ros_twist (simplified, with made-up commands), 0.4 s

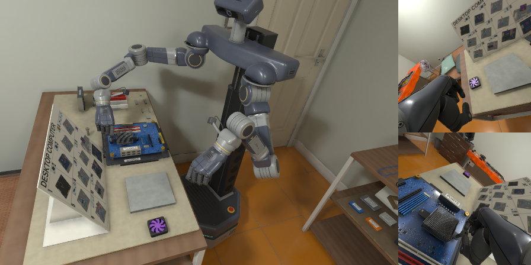R 563 -135 84, 0 0 -100, 24 97 0, 2, tips 13 35 106, 18 61 108, 6 44 65, -10 41 58, -21 40 53. L 430 353 183, 0 0 -100, -100 0 0, 4, tips 18 -33 107, 18 -61 108, 6 -43 74, -10 -40 66, -21 -39 59. Base. Camera 836 772 797, -54 -61 -58, -80 58 14

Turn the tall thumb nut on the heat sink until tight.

right_twist: {linear: {x: 0.000, y: -0.002, z: 0.002}, angular: {x: 0.00, y: 0.01, z: -1.06}}
right_gripper: {position: 0.000}
right_thumb: {thumb_x: 0.000, thumb_y: 0.000, thumb_z: 0.000}
right_index: {index_x: 0.000, index_y: 0.000, index_z: 0.002}
right_middle: {middle_x: 0.000, middle_y: 0.003, middle_z: -0.005}
right_ring: {ring_x: -0.002, ring_y: 0.002, ring_z: -0.002}
right_little: {little_x: -0.001, little_y: 0.003, little_z: -0.003}
left_twist: {linear: {x: 0.000, y: 0.000, z: 0.000}, angular: {x: 0.00, y: 0.00, z: 0.00}}
left_gripper: {position: 0.003}
left_thumb: {thumb_x: 0.000, thumb_y: 0.000, thumb_z: 0.000}
left_index: {index_x: 0.000, index_y: 0.000, index_z: 0.000}
left_middle: {middle_x: 0.000, middle_y: 0.000, middle_z: 0.000}
left_ring: {ring_x: 0.000, ring_y: 0.000, ring_z: 0.000}
left_little: {little_x: 0.000, little_y: 0.000, little_z: 0.000}
cmd_vel: {linear: {x: 0.000, y: 0.000}, angular: {z: 0.000}}
